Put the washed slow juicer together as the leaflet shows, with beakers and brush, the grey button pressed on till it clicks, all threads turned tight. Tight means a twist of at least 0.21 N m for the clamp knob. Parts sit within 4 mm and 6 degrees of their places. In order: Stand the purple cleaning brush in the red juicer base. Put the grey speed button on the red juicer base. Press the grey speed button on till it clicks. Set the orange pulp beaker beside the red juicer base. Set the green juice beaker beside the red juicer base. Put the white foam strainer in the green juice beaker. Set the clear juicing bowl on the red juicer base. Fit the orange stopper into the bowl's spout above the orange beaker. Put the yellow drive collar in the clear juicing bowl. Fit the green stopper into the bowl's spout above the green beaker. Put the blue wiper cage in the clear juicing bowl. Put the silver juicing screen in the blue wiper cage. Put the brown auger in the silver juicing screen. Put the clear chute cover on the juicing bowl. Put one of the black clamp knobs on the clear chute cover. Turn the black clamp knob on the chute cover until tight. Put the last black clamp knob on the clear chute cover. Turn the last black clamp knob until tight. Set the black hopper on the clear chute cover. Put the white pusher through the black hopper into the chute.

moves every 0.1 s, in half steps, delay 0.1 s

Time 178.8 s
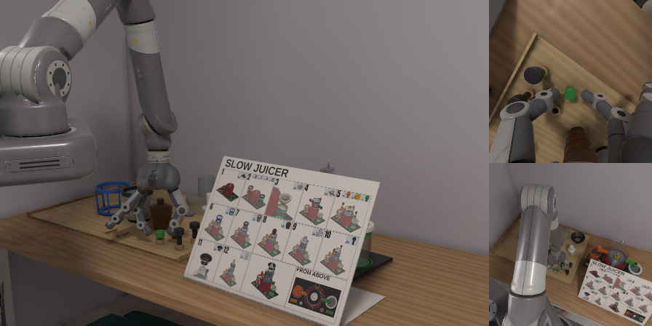C513 R441638653499599487401500511039t500468676i530624657m500531678r470624657e428476634

hold
hold
hold
Rt500504500m500496500
Rt500512500m500488500
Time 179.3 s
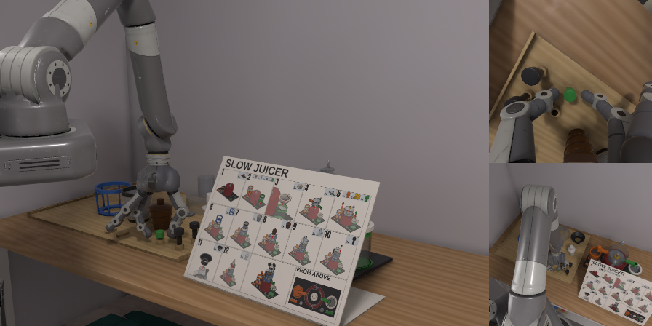C513 R441639653499599488401500511039t500468676i530624657m500530678r470624657e428476634

Rm500488500
Rt500512500m500488500
Rt500503499m500496498
Rt500506497i500497503m500488495r500495504
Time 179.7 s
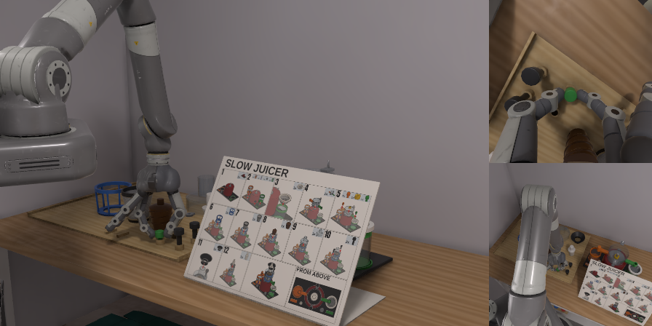C513 R441639653499599488401500511019t500478676i530624657m500521679r470624657e428476634

Rt500511495i500493506m500480491r500493506
Rt500513495i500493506m500479491r500493506
Rt500513495i500492506m500479491r500492506
Ri500492506m500479492r500492506
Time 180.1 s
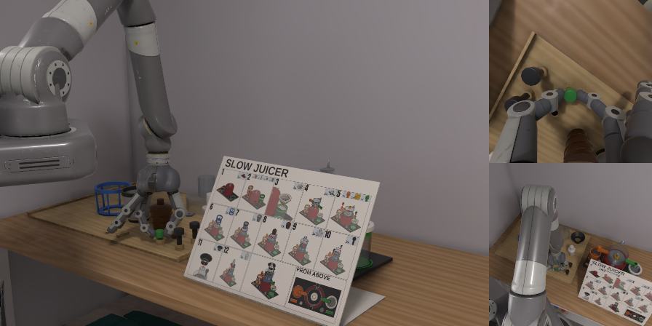C513 R441639653499599488401500511017t500478675i530617663m500519677r470617663e428476634

Rt500513495i500492506r500492506
Ri500492505r500492505
Ri500492505r500492505
R500496500i500494504r500492505
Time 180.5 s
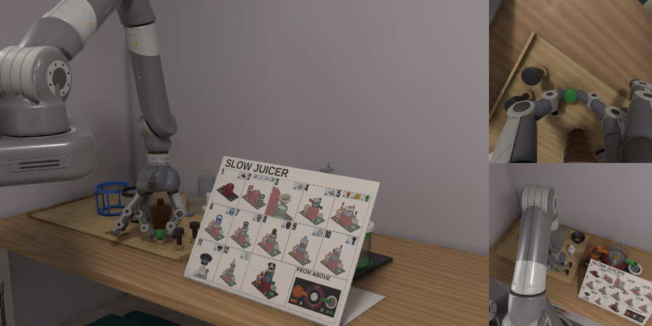C513 R441639653499599488401500511017t500478675i530607670m500519678r470607670e428476634

R500488500i500493504r500492504
R500476498
R500456498i500497501r500496502
R500438500i500498501r500495502
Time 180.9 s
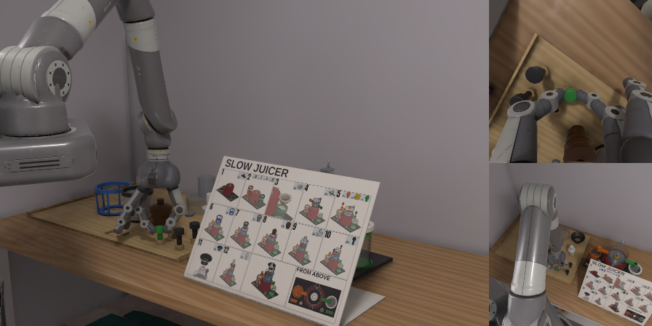C513 R441633653499599488401500511017t500478675i530600674m500519678r470599674e427472631

R510424502500502500500i500497501e482446459
R522418501500508500500
R548414504500518500500
R579414505498526502500i500496501
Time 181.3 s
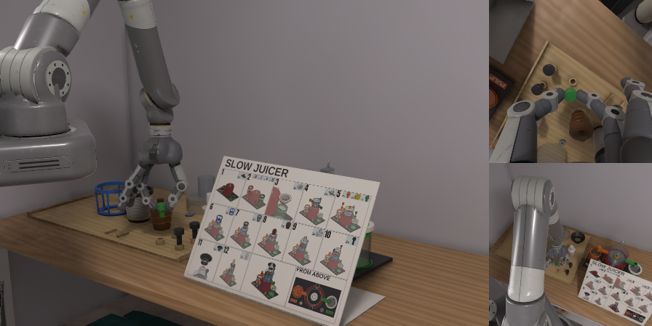C513 R446616653498599489402500518017t500478675i530597675m500519678r470595676e425460620

R599424505498536502500
R608438503500546500500
R613448498500550500500e531500480
R619454491500550500500e533508489
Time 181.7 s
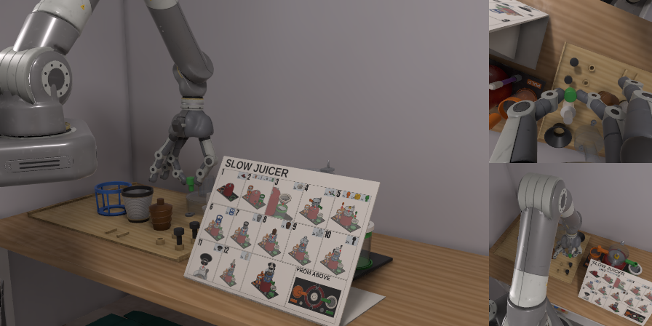C513 R472599653493599490415500552017t500478675i530594676m500519678r470595676e431456613

R617458486500548500500e537512490
R619460481500548500500e541514488
R616462474500550500500e541516488
R615462470500550498500e541518488
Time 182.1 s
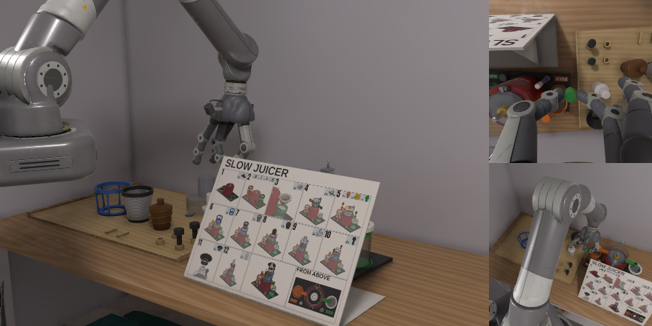C513 R498591649490599493440499580017t500478675i530594676m500519678r470595676e440460610

R614460463500548498500e540518486
R609462458500548498500e542520486
R608462454502548498500e542520485
R606462447502548498500
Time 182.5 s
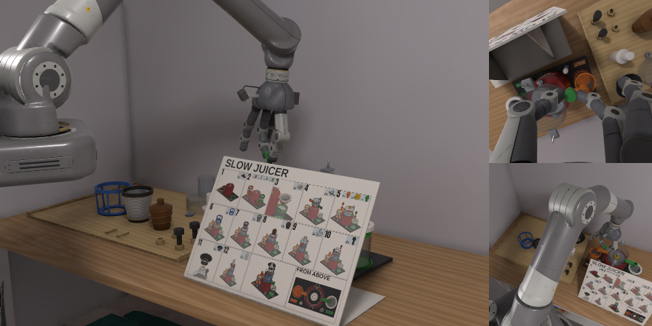C513 R519583641489599497469499595017t500478675i530594676m500519678r470595676e450464607

R605464441500548498500
R602470436500550500500
R599482431500548500500
R598494427500544498500
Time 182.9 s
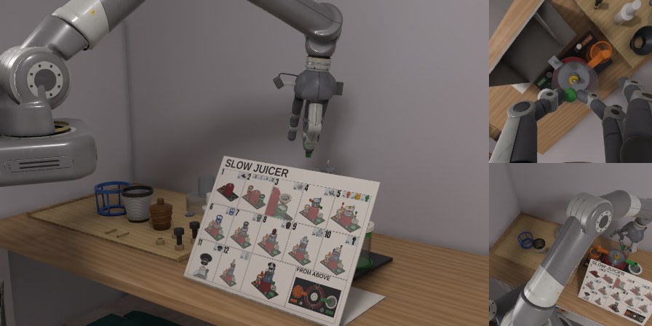C513 R542576627489599502507499600017t500478675i530594676m500519678r470595676e461471602

R584514432500534498500
R568532439500524498500
R546556457500516498500
R528572473500508498500e529546498
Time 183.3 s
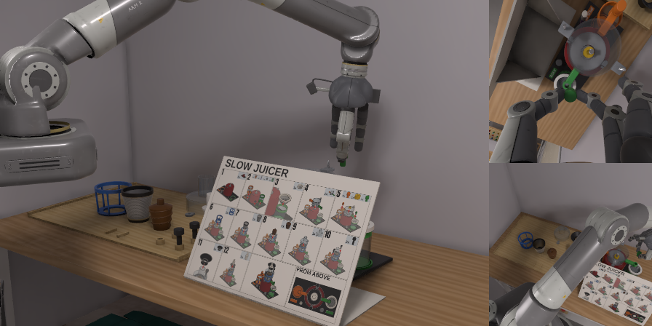C513 R557583614490599504527499596017t500478675i530594676m500519678r470595676e472482597

R513568488
R502552498
R498538500
R498530500
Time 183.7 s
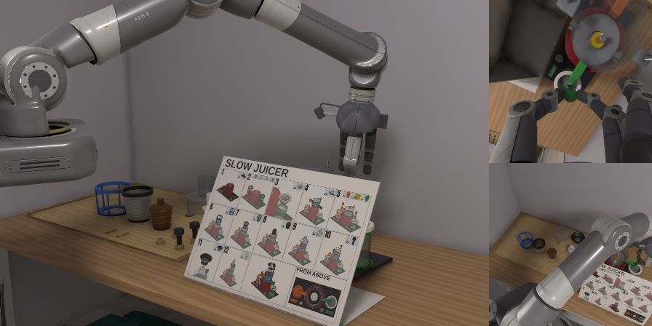C513 R559596612490599504528499596017t500478675i530594676m500519678r470595676e476489597

R500518502
hold
hold
hold
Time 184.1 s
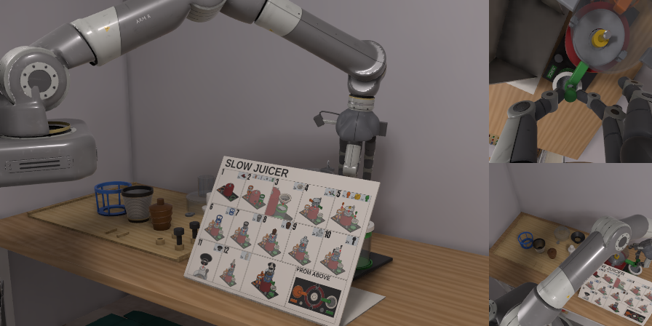C513 R559598613490599504528499596017t500478675i530594676m500519678r470595676e476490597

R500500500
hold
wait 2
R500502500500500502500
R502506500501500504500
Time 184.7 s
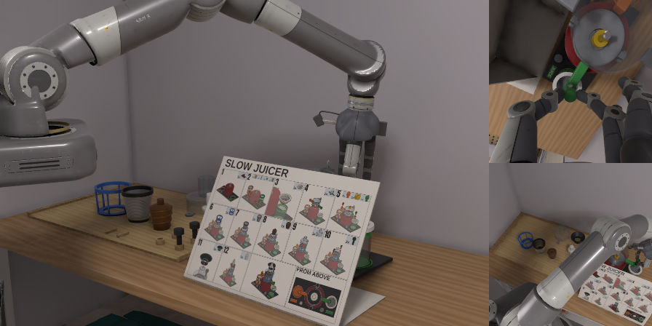C513 R559598613490599504528499596017t500478675i530594676m500519678r470595676e476490597

R502510500503500505500
R500510498
R498508498
R498510500
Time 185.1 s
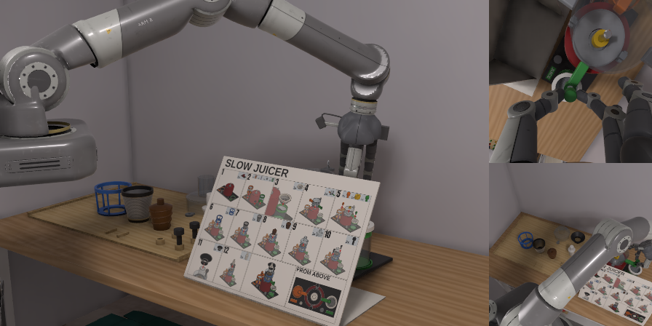C513 R559600613488599505528498596017t500478675i530594676m500519678r470595676e478493597

R500510500
R502510500
R500510500
R498510500
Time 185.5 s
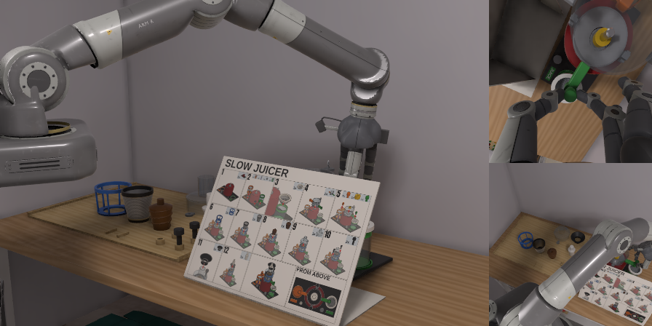C513 R559603613488599505528498596017t500478675i530594676m500519678r470595676e478494597

R500510500
R500510500
R500510500
R500508500
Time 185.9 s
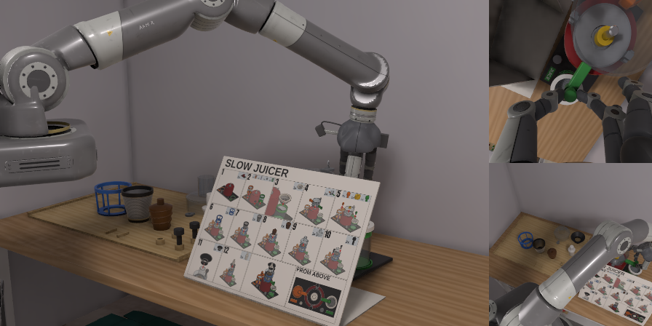C513 R559605613488599505528498596017t500478675i530594676m500519678r470595676e479495597

R500506500
hold
hold
Rm500485494
Rt500502501m500492498r500499500
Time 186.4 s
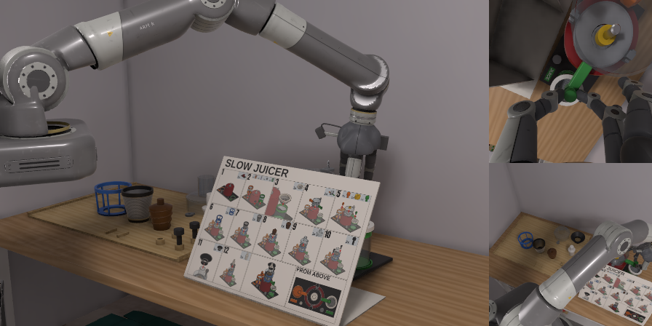C513 R559606613488599505528498596017t500478675i530594676m500519678r470595676e479495597

Rt500475508i500499501m500516505r500498501
Rt500451508i500497502m500547507r500497502
Rt500439501m500565501r500497502
Rt500451495m500554496
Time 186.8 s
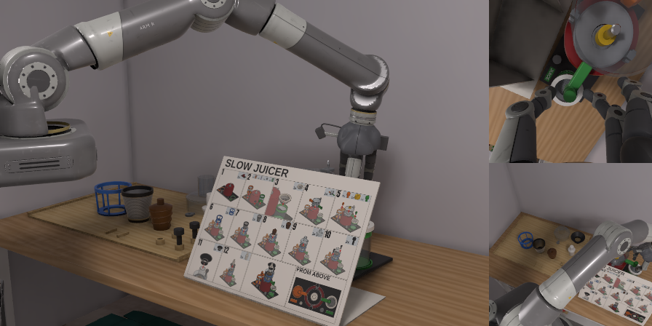C513 R559606613488599505528498596114t500431683i530592678m500569684r470592678e479495597

R500500500t500468492
Rt500483494m500514496r500499500
Rt500493497
R500498500t500500498i500495500m500499499r500495500
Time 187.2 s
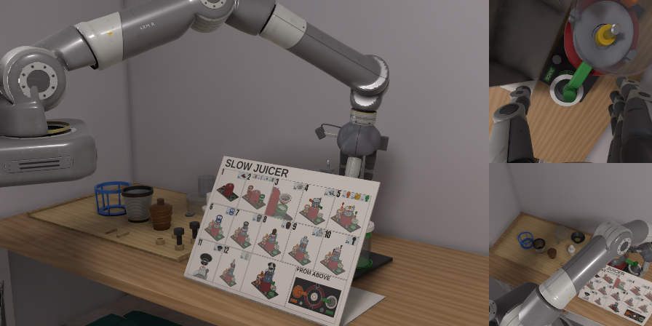C513 R559606613488599505528498596152t500410677i530591678m500590679r470590678e479496597

R498488500t500509499i500488500m500489499r500488500
R498472500t500510499i500488500
R500452500t500502500i500501500m500502500r500501500
R500434500t500504501i500499500m500501500r500500501
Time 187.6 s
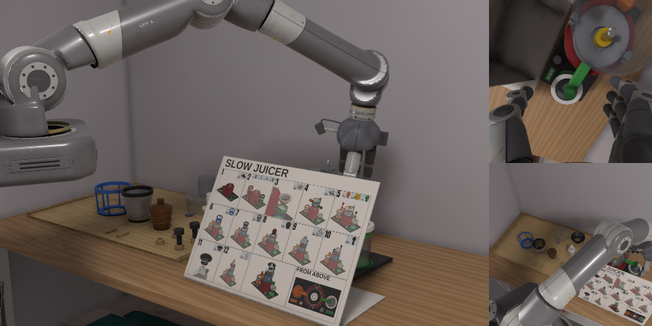C513 R559600613488599506528498596139t500419676i530580678m500581678r470580679e478492596

R493422503t500500499i500498500m500497500r500497500
R483416513500498500500t500502499i500496499m500496499r500497499e472454508
R459424528t500501499i500498499m500497499r500498499
R435440547498496500500t500502501i500499500m500501500r500501500
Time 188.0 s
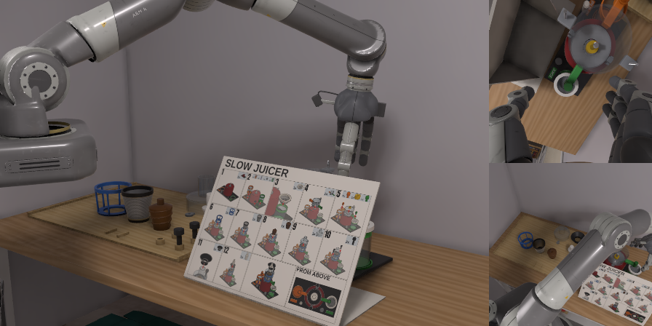C513 R555583616488599506527498596136t500420676i530578678m500579678r470579678e471481598

R413462561498494500500t500509502i500496501m500496501r500497501
R398482572498492500500t500500501i500498500m500498500r500499500
R394502575498490500500t500505501i500496501m500495501r500496501
R394514575498490500500t500497498i500502499m500501499r500500499
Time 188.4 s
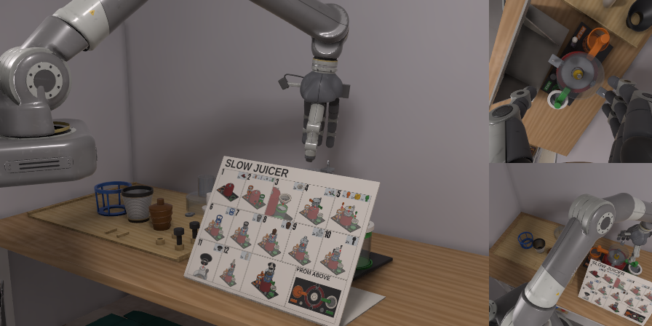C513 R534578631490599504522498598130t500423677i530575678m500576679r470577679e455467604

R394522575498488500500i500502500e436468533
R396524576500488498500e439476534
R396526574500490498500m500501500
R394526573498490498500t500499500
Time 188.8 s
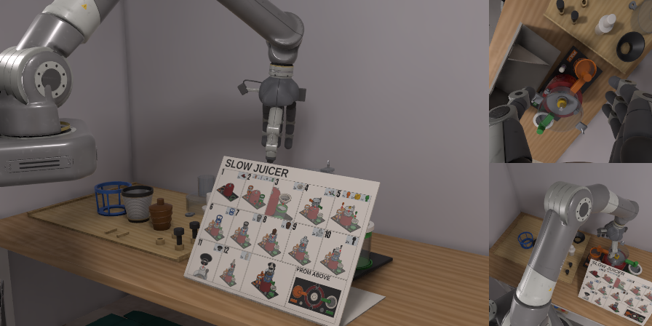C513 R511584647491600503513498599133t500421676i530578678m500578678r470577678e442461610

R394526573498488498500
R396526574498488498500
R396526576500488498500
R394526573500488498500e448502532
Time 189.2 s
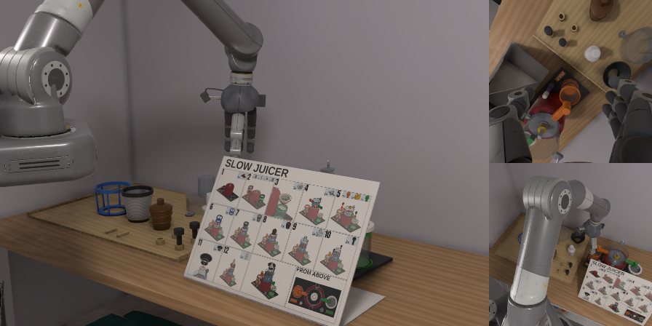C513 R487590664493600501504499600134t500420676i530578678m500578678r470577678e430459616

R394524573500490498500e445506535
R394526575500490498500
R396526574500488498500
R397526572500488498500
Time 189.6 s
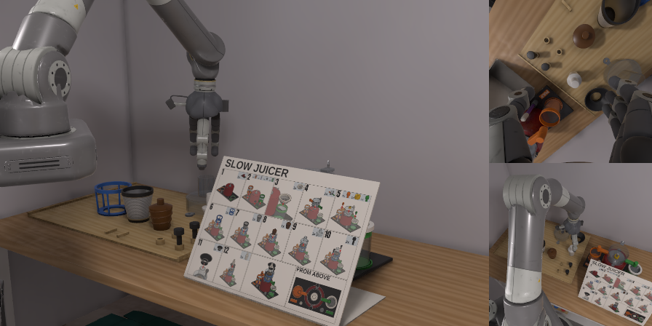C513 R464595680495600500496500600134t500420676i530578678m500578678r470577678e419461624

R396524574501490496500
R394526573500490498500
R394526573500488498500e443530539
R396526574501488496500
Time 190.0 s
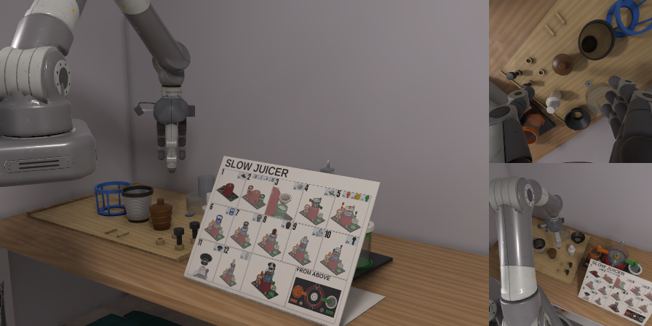C513 R441601696497600499488500599134t500420676i530578678m500578678r470577678e407466632

R396526574501488496500
R394526573502490498500
R394524573502490498500
R399526572500492498500
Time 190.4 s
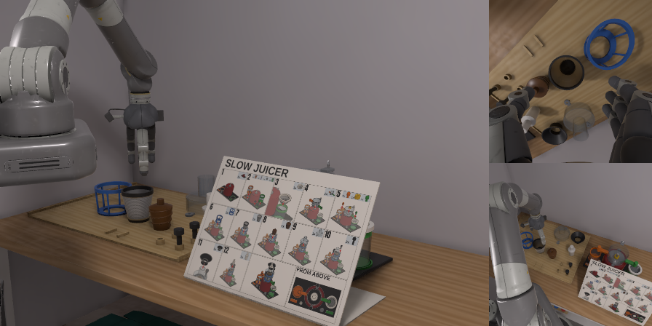C513 R417607713499600500480500598134t500420676i530578678m500578678r470577678e395476640

R404528567500494498500
R416532560
R440534542e469548522
R462534526e479538514
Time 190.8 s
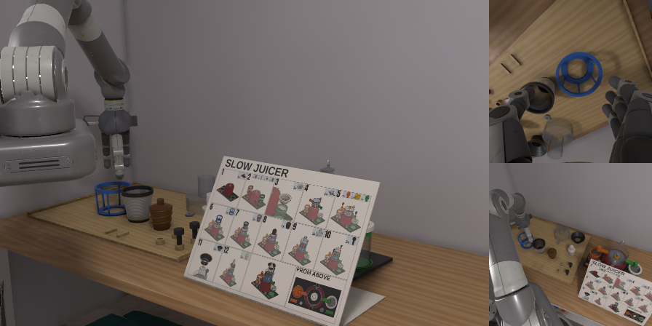C513 R399614726501600499477501597134t500420676i530578678m500578678r470577678e386488646

R481530512e492526510
R495526505e498518508
R502516502502498500500
R502508500
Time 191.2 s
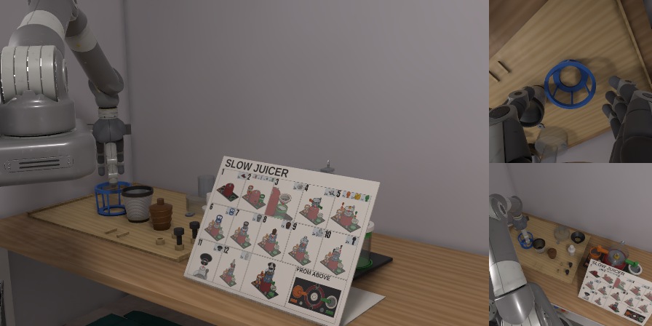C513 R397620728500600499477501597134t500420676i530578678m500578678r470577678e384493648

hold
hold
R500498498
hold
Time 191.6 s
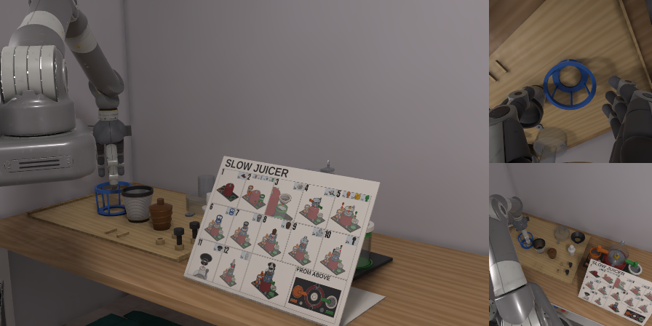C513 R397620728500600500476500597134t500420676i530578678m500578678r470577678e384493648

hold
hold
R500506498
R500514498
R500524498
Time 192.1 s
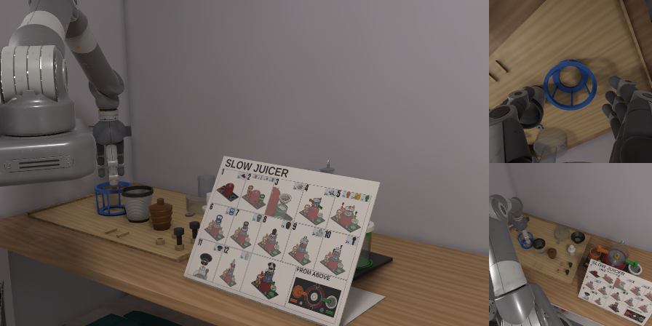C513 R397622727500600500476500597134t500420676i530578678m500578678r470577678e384494649

R500528500
R500524500
R500516498
R500506498
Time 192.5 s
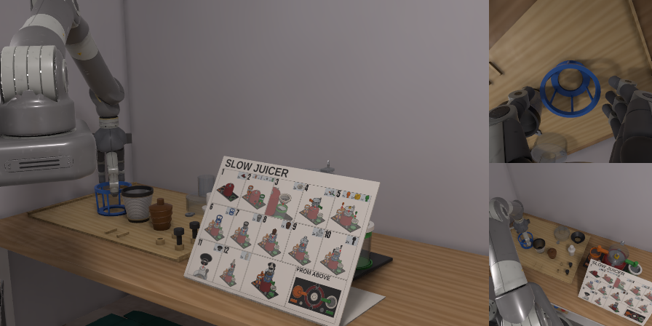C513 R397626727500600500476500597134t500420676i530578678m500578678r470577678e385497650

hold
hold
Rt500509500i500492500m500492500r500491500
Rt500512500i500489500m500488500r500488500
Rt500511500i500489500m500488500r500488500
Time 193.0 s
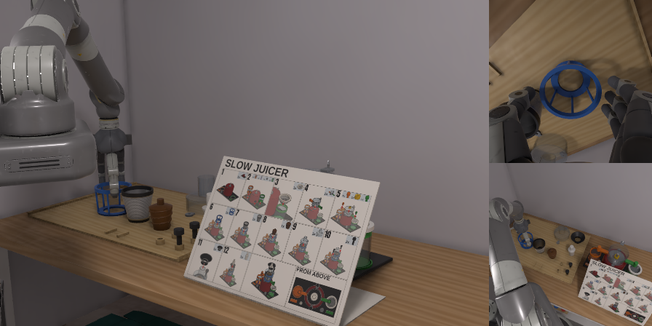C513 R397627727500600500476500597122t500426676i530571678m500572678r470571678e385497650

Rt500507500i500489500m500488500r500488500
Rt500505500i500489500m500488500r500487500
Rt500493500i500489500m500501500r500494500
Ri500495500m500502500r500495500
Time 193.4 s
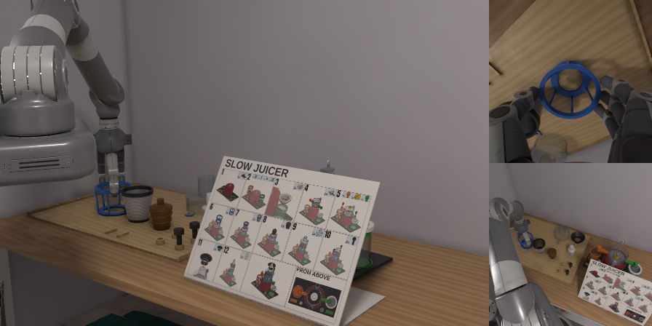C513 R397626727500600500476500597111t500430676i530558678m500564678r470557678e385497650

Rt500494500i500495500r500496500
Rt500509501i500498500m500495500
Rt500518501i500495500m500491500r500494500
Rt500523501i500493500m500487501r500491500
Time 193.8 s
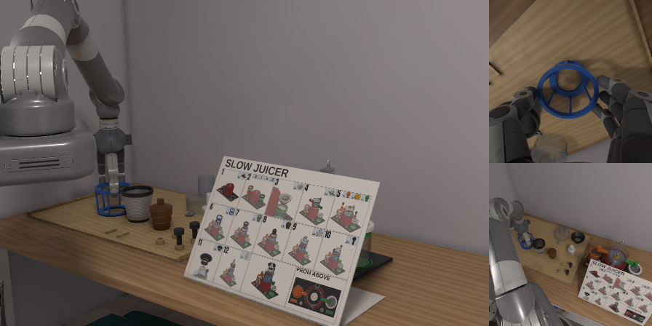C513 R397627727500600500476500597110t500429676i530555678m500563678r470555678e385497650

Ri500491500r500490500
Rt500519500i500490499m500488500r500488499
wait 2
Ri500491500r500489500
hold
R500492500
R500482500
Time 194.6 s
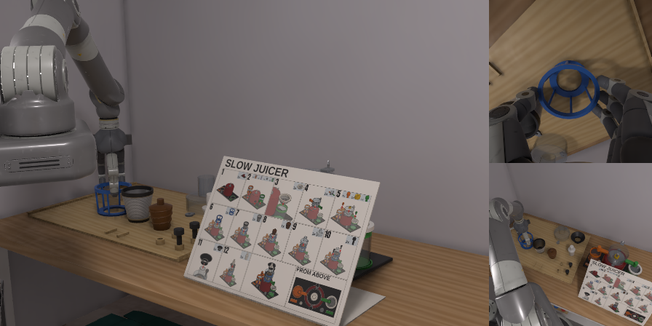C513 R397626727500600500476500597108t500430676i530554678m500562678r470554678e385497650

R500458498
R500432498
R505404497
R510386492e499434467
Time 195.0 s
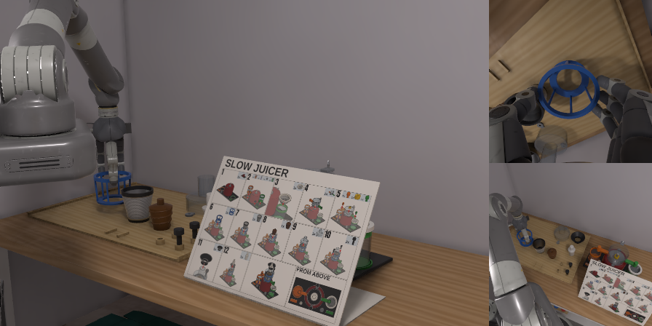C513 R397609727500600500476500597108t500430676i530554678m500562678r470554678e385487646

R517374489e500430461
R522372484e507432459
R529372482e513434458
R538376475e516438456
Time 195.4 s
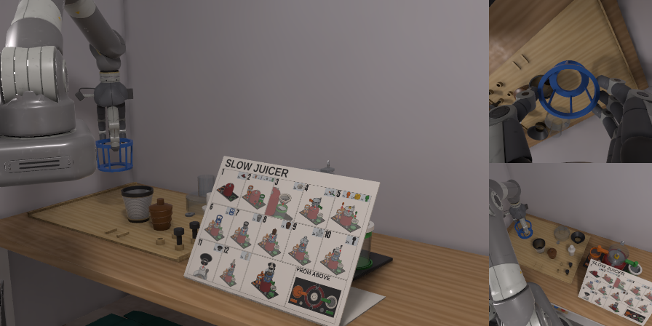C513 R402585724500600501476500597108t500430676i530554678m500562678r470554678e386472636

R545380471e520442455
R553386464e522446454
R562390460e525450452
R569396456e527454453
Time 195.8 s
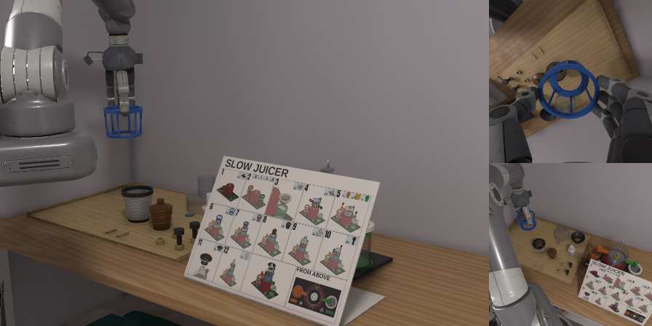C513 R413559717500600501476499597108t500430676i530554678m500562678r470554678e391459625

R576402451e529458453
R581410446
R588418443
R591424440
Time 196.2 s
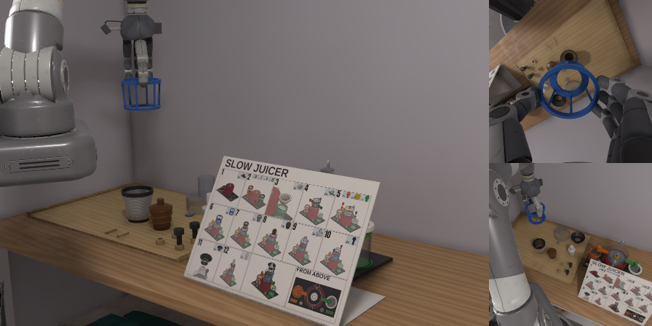C513 R432537704500600501476499597108t500430676i530554678m500562678r470554678e397450614

R595432439
R598438435
R602444434
R603450432
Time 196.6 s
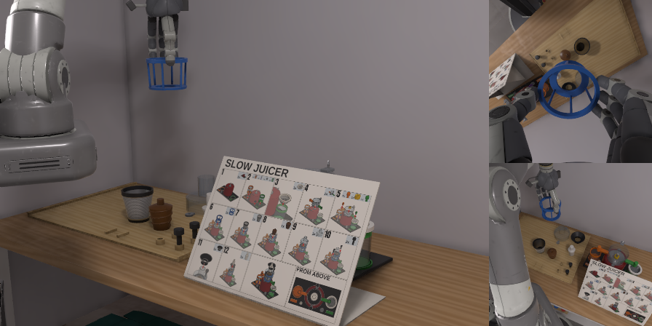C513 R451525692500600500476500597108t500430676i530554678m500562678r470554678e404444605

R603458432
R605462433e526496485
R605466431e526498491
R605470431
